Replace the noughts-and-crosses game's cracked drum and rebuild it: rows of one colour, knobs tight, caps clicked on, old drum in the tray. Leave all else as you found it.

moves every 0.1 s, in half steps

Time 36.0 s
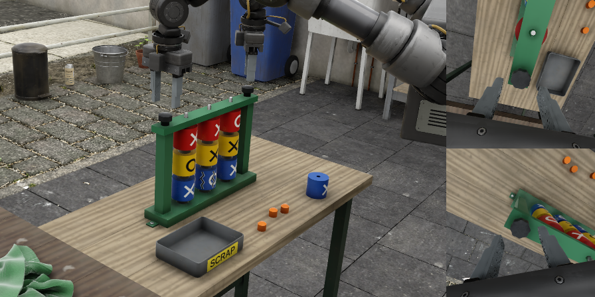C524 R525627659500600500506500400050e578540689 L473627594500600500580500440050e526545559

hold
R501500502
hold
hold
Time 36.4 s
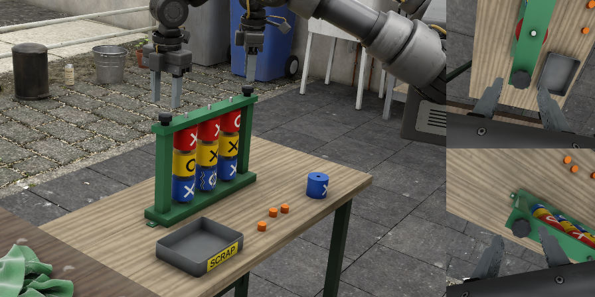C524 R524627660500600500506500400050e578540689 L473627595500600500580500440050e526545559

hold
R500502500500496500500 L500502500500496500500
R500504500500488500500 L500504500500490500500
R500506500500478500500 L500508500500480500500
R498508499500468500500 L500508500500474500500
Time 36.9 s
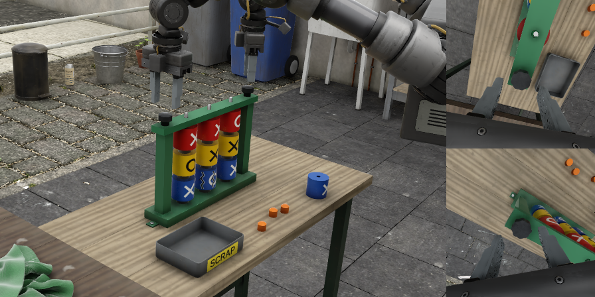C524 R524628660500600500513500401050e578540689 L473628595500600500584500445050e526546559

R498508499500462500500 L500508500500468500500
R499510498500460500500 L500508500500466500500
R500510500500460500500 L502510499500466500500
R500512500500462500500 L502514499500468500500
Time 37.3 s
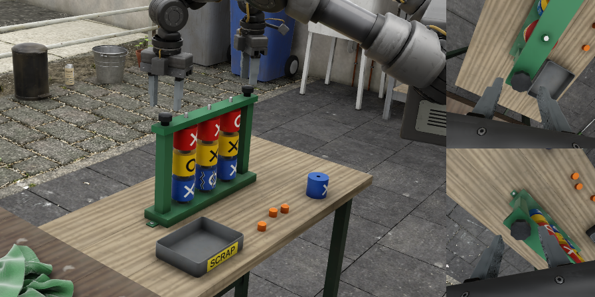C524 R524630659500600500538500408050e578540688 L473630594500600500594500465050e525548558

R500522500500472500500 L500526500500478500500
R502536499500484500500e493512498 L500540500
R501540502 L500540500
R500532500500498500468 L500528500500500500468
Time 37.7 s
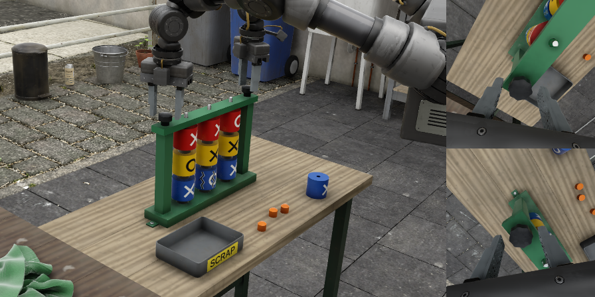C524 R524635660500600500550500413050e577542688 L473636594500600500597500474050e523552557

R500516500 L500512500
R502506499 L502506499
hold
hold
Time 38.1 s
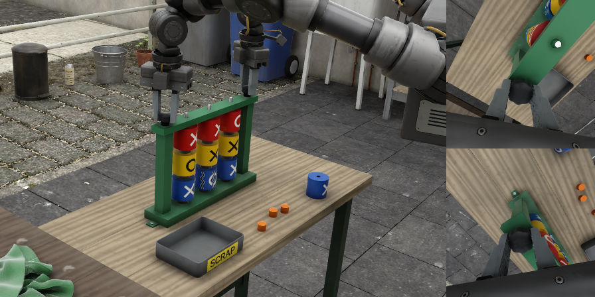C524 R524637659500600500551500414029e576543688 L473638594500600500597500475029e523553557

hold
hold
hold
R500502500500454500500 L500502500500454500500
R500502500500408500500e502492493 L501502502500408500500
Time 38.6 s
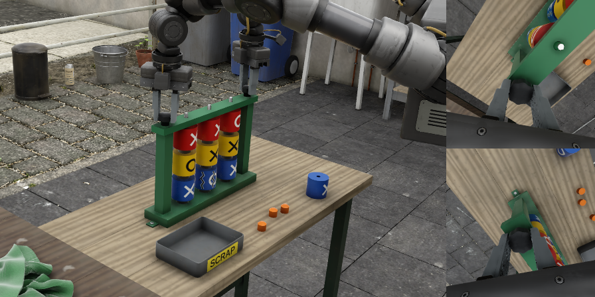C524 R524637659500600500564500423029e576543688 L473638594500600500600500490029e523554557

R500502500500376500500e501496496 L501502502500374500500
R500502500500374500500 L501502502500372500500e494516500
R500502500500372500500e499500498 L501502502500370500500e499506502
R500502500500372500500e499504502 L501502502500372500500e501500502
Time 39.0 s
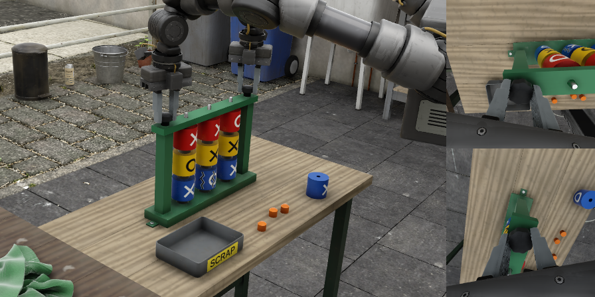C524 R524637660500600500600500495029e577541686 L473637594500600500574500567029e521557557

R500502500500374500500 L501502502500372500500e501500502
R500502500500374500500e500500500 L501500502500372500500e500502500
R500502500500374500500e499504502 L501500502500372500500e498502501
R502502499500376500500 L501500502500372500500e498504501
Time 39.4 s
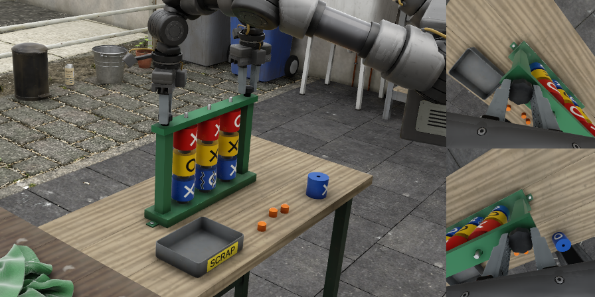C524 R524637659500600500571500570029e577542687 L473637594500600500499500600029e521557557

R502502499500376500500e500500500 L501500502500374500500e499502498
R502502499500374500500e499504502 L501500502500374500500e500500500
R502502501500374500500e497506505 L501500502500372500500e500498500
R502502501500374500500e499502502 L501500502500374500500e499500498
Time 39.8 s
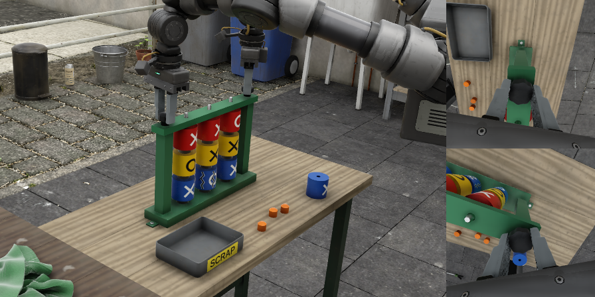C524 R524637659500600500497500600029e577541687 L473637594500600500425500566029e521557556

R502502501500374500500e500502500 L501500502500374500500e499500498
R502502501500374500500e500500500 L501500502500372500500e499500498
R502500501500374500500e500500500 L501500502500370500500e501498498
R502500501500374500500e500500500 L501500502500372500500e499500498
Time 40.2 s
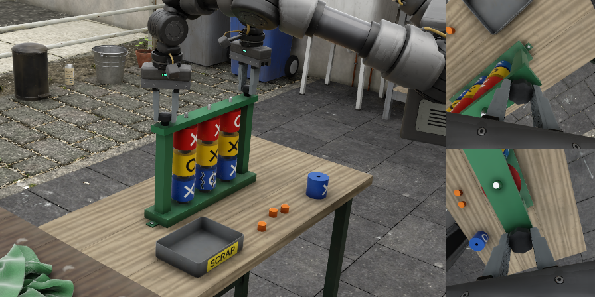C524 R524637659500600500425500566029e577541687 L473637594500600500401500489029e521557556

R501500502500372500500e500502500 L501500502500372500500e499500498
R501500502500374500500e500500500 L501500502500374500500e499500498
R501500502500374500500e500500500 L501500502500372500500e500498500
R501500502500374500500 L501500502500372500500e500500500
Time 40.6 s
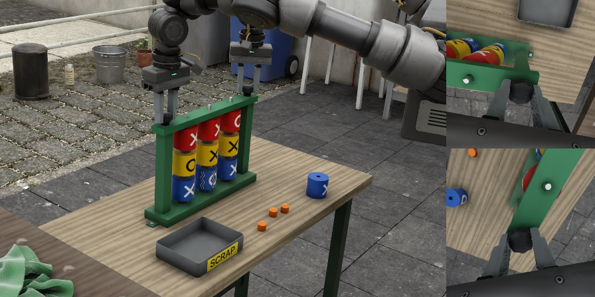C524 R524637659500600500401500489029e577541687 L473637594500600500441500419029e521557556

R501500502500374500500e505488488 L501500502500372500500e500502500
R501500502500382500500 L501500502500380500500
R501500502500420500500 L501500502500418500500
R501502502500464500500 L501500502500464500500
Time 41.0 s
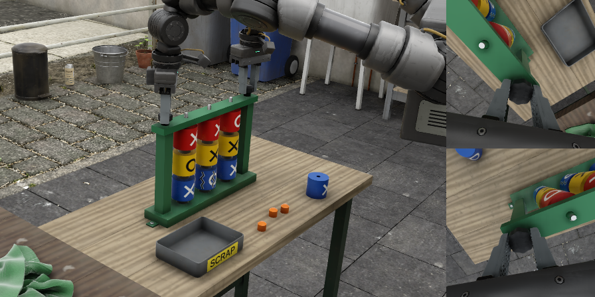C524 R524637659500600500428500431029e578539684 L473637594500600500503500400029e521558556

hold
hold
R501502502500500500512 L501500502500500500512
hold
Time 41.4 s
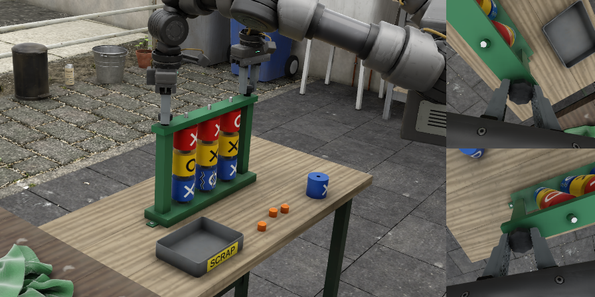C524 R524637659500600500429500429030e578539684 L474637594500600500505500400039e521558556

hold
hold
R500498500500508500500 L499500498500508500500
R500498500500544500500 L499500498500544500500e504486501
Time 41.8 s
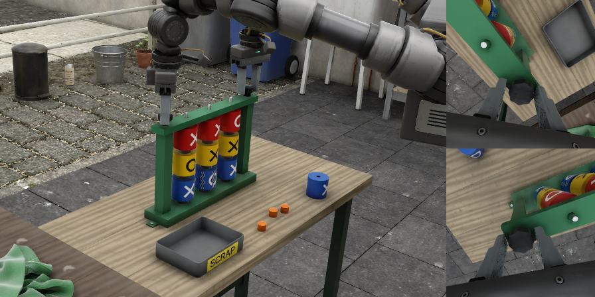C524 R524637660500600500427500432041e578539684 L473637595500600500502500400041e521558556

R500498500500586500500 L500500500500584500500
R500500500500614500500 L500500500500612500500
R501500502500618500500 L501500502500618500500
R500500500500618500500 L500498500500618500500
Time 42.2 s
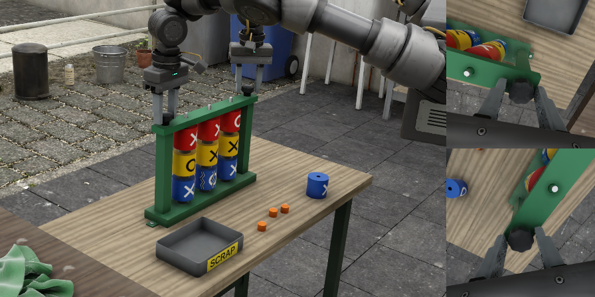C524 R524637660500600500400500496041e576542688 L473637595500600500436500423041e522555557

R499500498500620500500 L502500499500620500500e504490501
R500500500500620500500 L500500500501620502500
R500500500500620500500 L500500500500620500500e499502498
R500500500500618500500 L500498500500618500500e498504501
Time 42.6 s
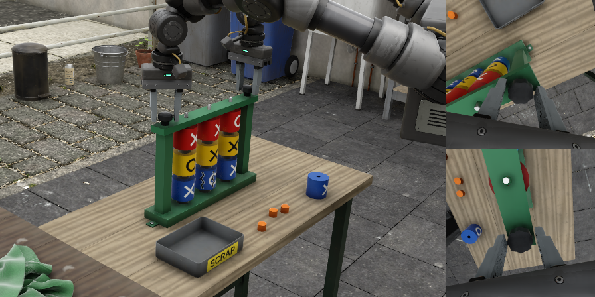C524 R524637659500600500427500568041e575548691 L473637595500600500400500491041e523553557

R500500500502620499500 L500500500500620500500e498506501
R502502499502620499500e495514506 L500500500500620500500e502500501
R502500499500620500500e499506502 L500500500500620500500e501498502
R502500499500618500500e501500502 L502498499500618500500e500500500
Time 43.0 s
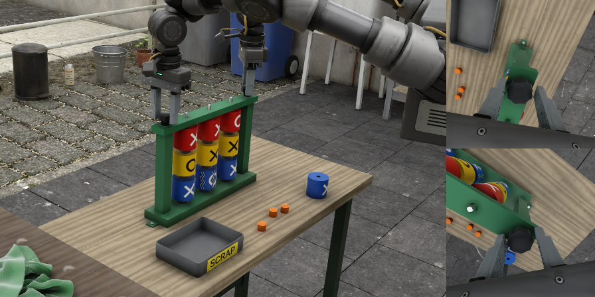C524 R524637659500600500487500599041e574551693 L473637595500600500417500556041e523553557

R500500500500618500500e499502502 L502500499500618500500e501502498
R500500500500620500500e499498498 L500500500500620500500e500502500
R500498500500620500500 L498500501500620500500e502500499
R500498500500618500500e500498500 L500500500500620500500e500502500
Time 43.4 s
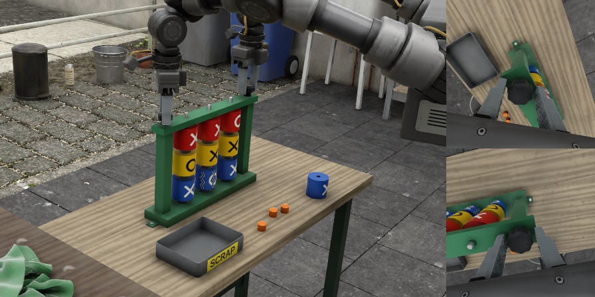C524 R524637659500600500568500573041e574551693 L473638594501600500491500600041e523554557

R500500500500620500500e499500498 L500498500500620500500e499500498
R500500500502618499500e501496496 L500500500500618500500
R502500499500620500500e501498498 L500500500500618500500e502498499
R500500500500620500500e500500500 L500500500500620500500e501502498
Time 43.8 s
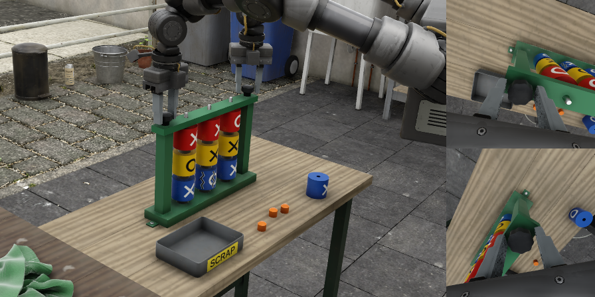C524 R524637660500600500600500504041e574551692 L473637595500600500563500577041e523553558

R500498500500620500500e500498500 L500498500500620500500
R500500500500620500500e498504501 L500500500500620500500e499498498
R502500499500620500500e499498498 L502500499500620500500e499502498
R502500499500618500500 L502502499500620500500e497506497
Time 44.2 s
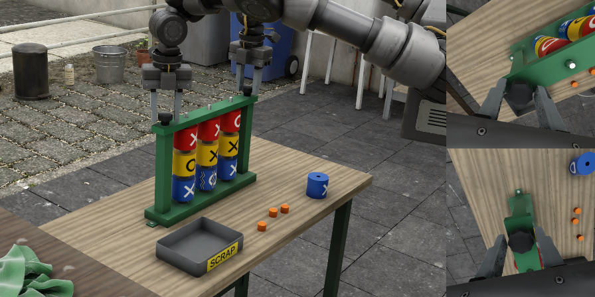C524 R524637660500600500574500432041e574551693 L473638595500600500600500510041e523553558

R500500500500620500500e500498500 L499498498500620500500e501500498
R500500500500620500500 L500498500500620500500e500498500
R501500502500612500500e501496498 L500500500500612500500
R500498500500576500500 L502500499500576500500
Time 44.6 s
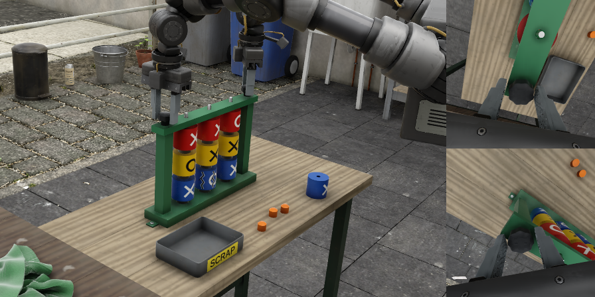C524 R524637660500600500508500400041e574552693 L473638594500600500579500439041e523553557

R501498502500536500500 L502500499500536500500
hold
hold
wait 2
R501500498
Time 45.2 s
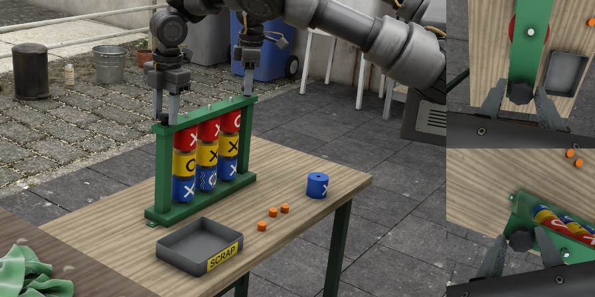C524 R524637660500600500500500400041e574551693 L473638594500600500574500433041e523552557

hold
R501500498
hold
hold
R500500500500500500477 L500498500500500500477
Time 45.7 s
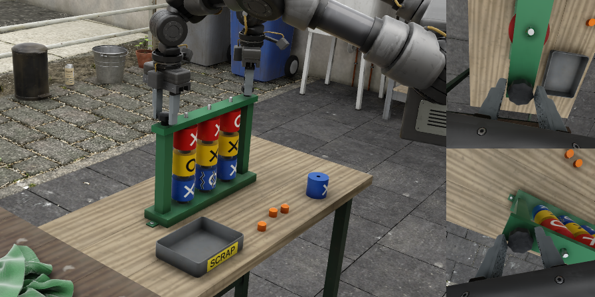C524 R524637659500600500500500400041e574551693 L473638594500600500574500433041e523552557

hold
hold
L501500502
hold
hold
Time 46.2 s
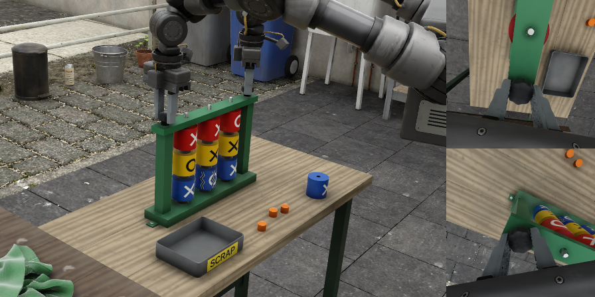C524 R524637659500600500500500400029e574551693 L473637594500600500574500433029e523552557

R502500499500478500500 L501500502500476500500
R502500499500436500500e503482491 L501500502500434500500
R502500499500400500500 L501500502500398500500
R502500499500384500500 L501500502500382500500
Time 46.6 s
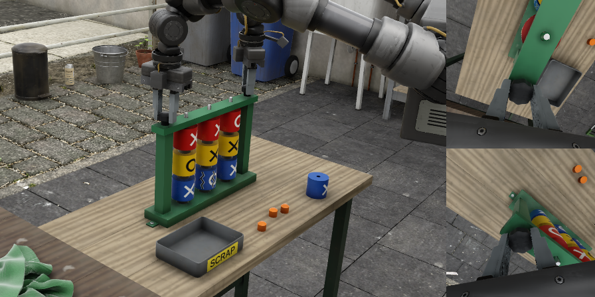C524 R524637659500600500534500406029e575549691 L473637594500600500593500463029e522554557

R502500499500382500500e508472483 L501500502500378500500
R502500499500380500500 L501500502500378500500e496514499
R502500499500378500500 L501500502500376500500e499506502
R502500499500382500500 L501500502500378500500e501500502
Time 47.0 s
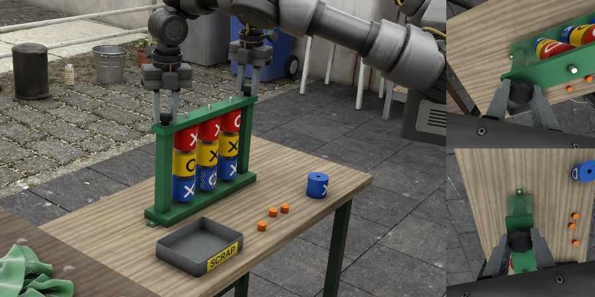C524 R524637659500600500590500456029e576543688 L473637594500600500592500540029e521557557

R502500499500380500500e505486488 L501500502500378500500e500500500
R502500499500382500500e503494495 L501500502500378500500e500500500
R502498499500380500500e501498498 L501500502500378500500e500498500
R502498499500380500500e500500500 L501500502500378500500
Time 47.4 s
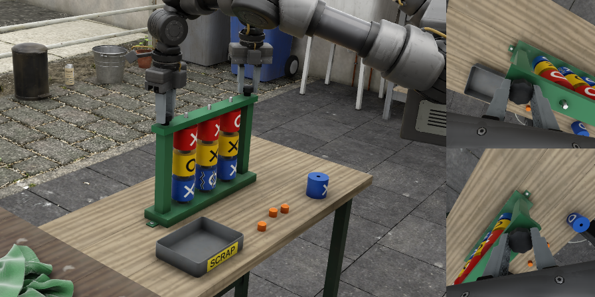C524 R524637659500600500594500533029e577541687 L473637594500600500534500594029e522557557

R502498499500382500500e499502502 L501500502500380500500e499502498
R502498499500380500500 L501500502500378500500e500498500
R502498499500382500500e500500500 L501500502500378500500e502496499
R502498499500380500500 L501500502500378500500e500500500
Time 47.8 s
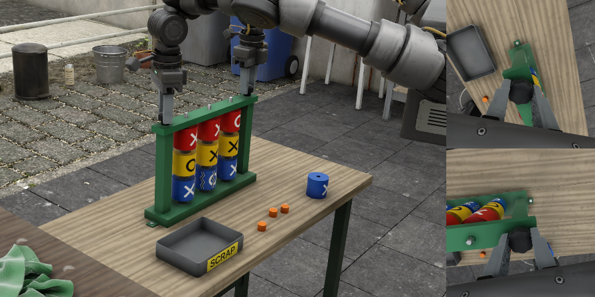C524 R524637659500600500544500590029e577541686 L473637594500600500457500590029e521556557

R502498499500380500500e499502502 L501500502500378500500e500500500
R502498499500380500500e500500500 L501500502500380500500e500500500
R502498499500382500500e499504502 L501500502500378500500e500502500
R502498499500382500500e500502500 L501500502500378500500e500502500
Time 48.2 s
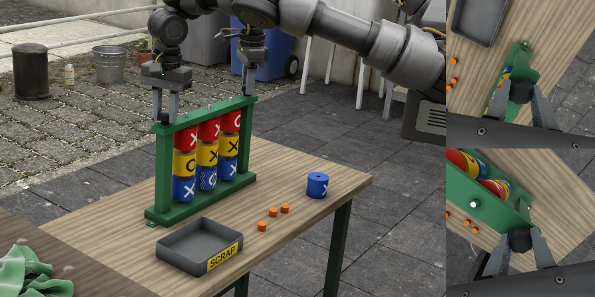C524 R524637659500600500468500595029e577541687 L473637594500600500405500533029e521557556

R502498499500382500500e500500500 L501500502500378500500e501498502
R502498499500380500500e501496498 L501500502500378500500
R502498499500380500500e499498498 L501500502500378500500e499502502
R502498499500380500500e500500500 L501500502500378500500e501500502
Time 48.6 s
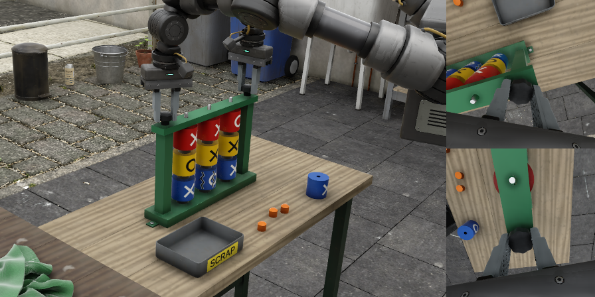C524 R524637659500600500411500545029e577541687 L473637594500600500411500455029e521557556

R502498499500380500500e500500500 L501500502500378500500e501496504
R502498499500382500500e500500500 L501500502500380500500e501500502
R502498499500382500500 L501500502500378500500
R502498499500380500500 L501500502500378500500e499504502
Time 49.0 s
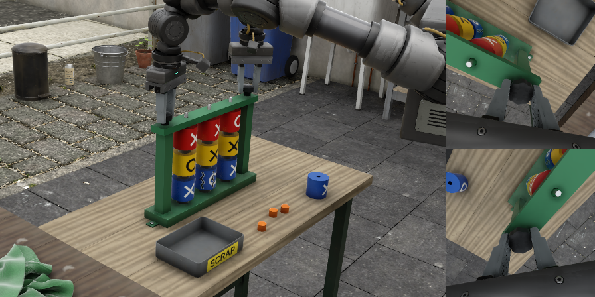C524 R524637659500600500405500469029e577541686 L473637594500600500470500405029e521557556

R502498499500404500500 L501500502500402500500
R502498499500446500500 L501500502500446500500
L501500502500480500500
hold
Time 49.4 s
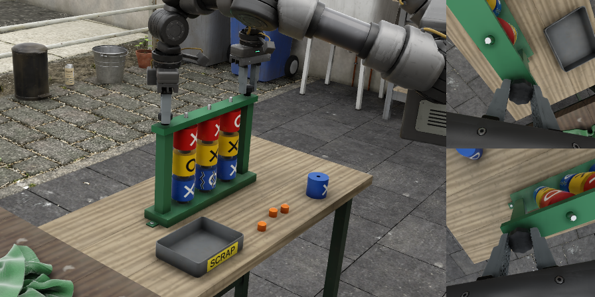C524 R524637659500600500427500431029e578538684 L473637594500600500514500401029e521558556

hold
L500500500500500500500
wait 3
R502498499500500500512 L500500500500502500512
hold
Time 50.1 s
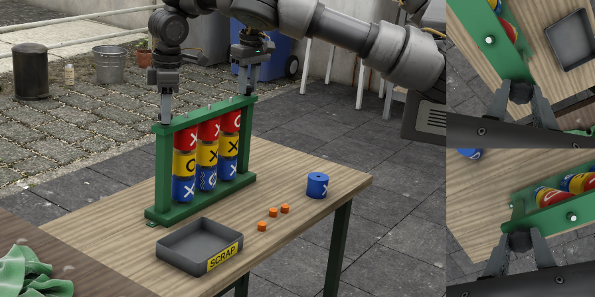C524 R524637659500600500427500431029e578538684 L473637594500600500515500401032e521558556

hold
L502498499
R500500500500504500500 L502498499500502500500
R498500501500536500500 L500500500500536500500
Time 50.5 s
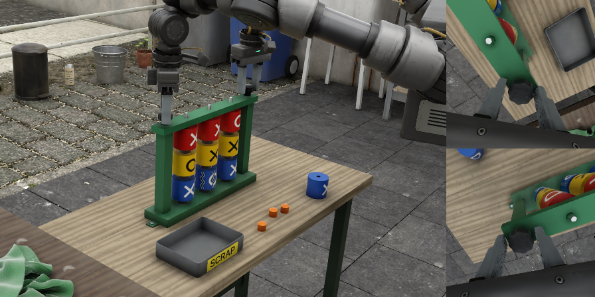C524 R524637659500600500427500432041e578538684 L474637594500600500514500401041e521558556

R498500501500578500500 L498502501500578500500
R501500502500610500500 L501500502500610500500
R502502501500618500500 L501498502500618500500e510474505
R501500502500620500500 L500498500500620500500
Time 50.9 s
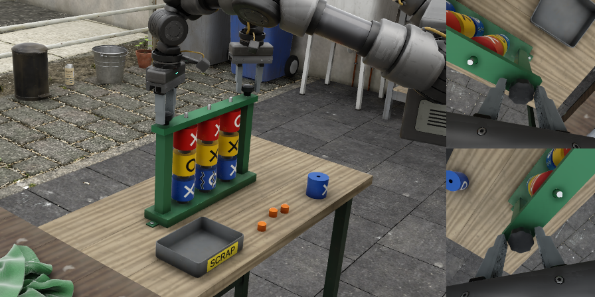C524 R524637659500600500401500486041e577542688 L473637595500600500455500411041e522555556

R500500500500618500500 L502500499500618500500e505488503
R500498500500620500500 L500500500500618500500
R502500499500620500500 L500500500500620500500e499502498
R499500498500620500500 L500500500500620500500
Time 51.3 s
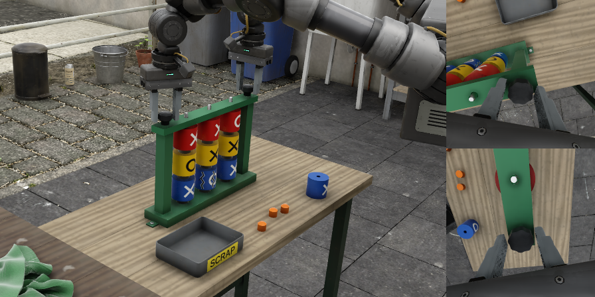C524 R524637659500600500420500560041e575547691 L473637594500600500405500468041e523553557

R500500500500618500500 L502500499500620500500e498502501
R500500500500620500500e493518504 L502500499500620500500e500502500
R500500500502620499500e498508501 L500498500500620500500e498506499
R502500499500618500500e498502499 L500500500500618500500
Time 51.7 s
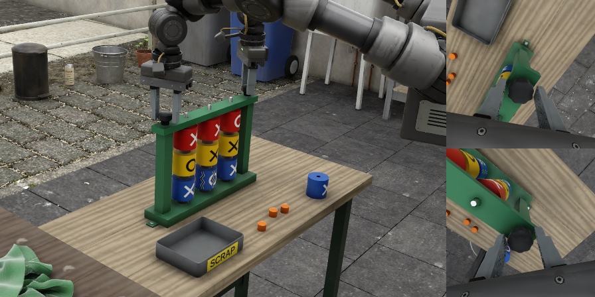C524 R524637659500600500486500599041e574550693 L474637595501600500411500545041e523553557

R502500499500618500500e500502500 L499500498500618500500e500500500
R500500500500620500500e501498498 L500500500500620500500e500502500
R500500500500620500500e499500496 L501498502500620500500e499504498
R500498500500620500500e501496498 L500498500500620500500e500500500
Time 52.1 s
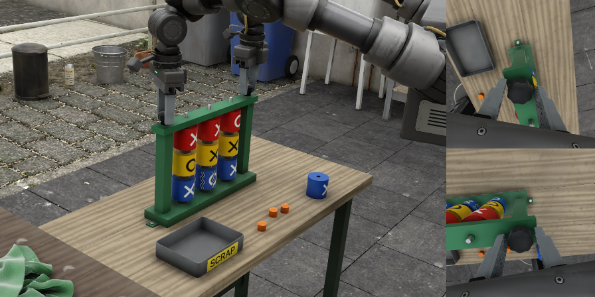C524 R524637659500600500559500581041e574550692 L473637595501600500468500595041e523553558

R502500499500620500500 L500500500500620500500
R500500500500618500500e500500500 L500500500500620500500e501500498
R500500500500620500500e499498498 L500500500500622500500e499502498
R501498502500620500500e501494498 L500500500500620500500e499504496
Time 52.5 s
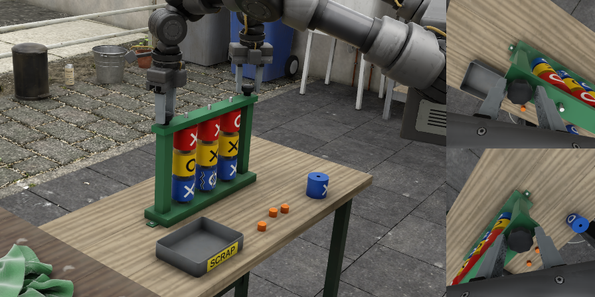C524 R524637659500600500599500515041e574551692 L473637595500600500545500589041e523553558

R501500498500620500500e500502500 L499500498500618500500e499500498
R500500500500620500500e500502500 L500498500500620500500e499500498
R500500500500620500500e501498498 L500498500500618500500e499500498
R501500502500620500500e500500500 L502500499500620500500e499500498
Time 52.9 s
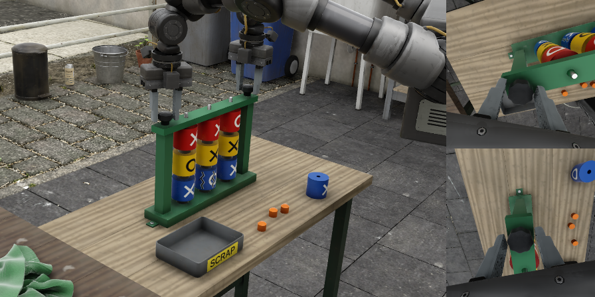C524 R524637659500600500580500440041e574551692 L473637594500600500595500532041e523553558

R502500499500618500500e502498499 L502500499500618500500e501498498
R500498500500620500500 L500500500500620500500e500500500
R500500500500616500500e500502500 L500500500500616500500
R500500500500584500500 L501500502500586500500
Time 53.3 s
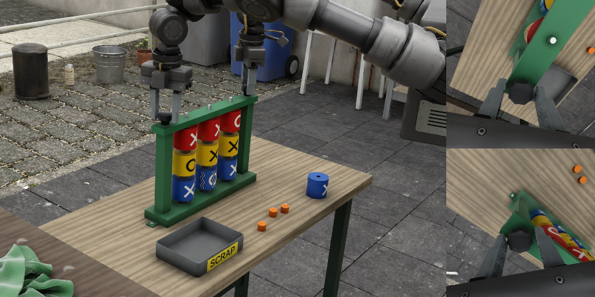C524 R524637659500600500515500401041e574551693 L473637594500600500590500456041e523553557

R502500499500542500500
L502498499500510500500
hold
R501500502
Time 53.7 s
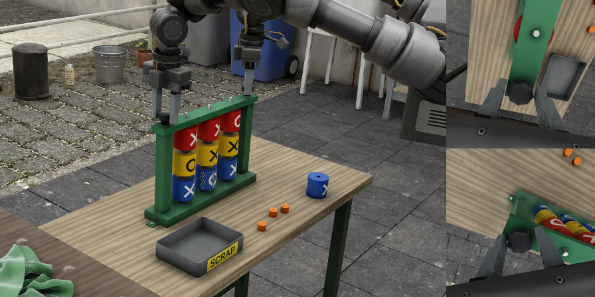C524 R524637659500600500496500400041e574551693 L474637594500600500580500440041e523552557

Re501492498
hold
hold
R499500498500500500477 L500500500500500500477
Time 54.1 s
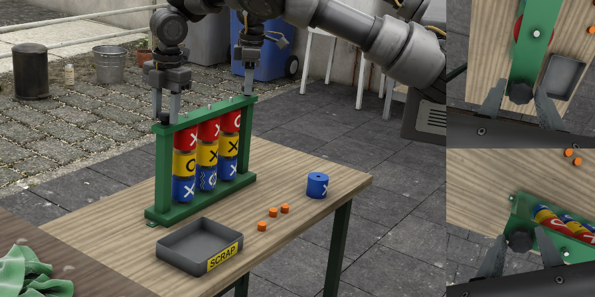C524 R524637659500600500497500400041e574550692 L474637594500600500580500440041e523551557

hold
R500500500
hold
R500500500500496500500 L500500500500498500500
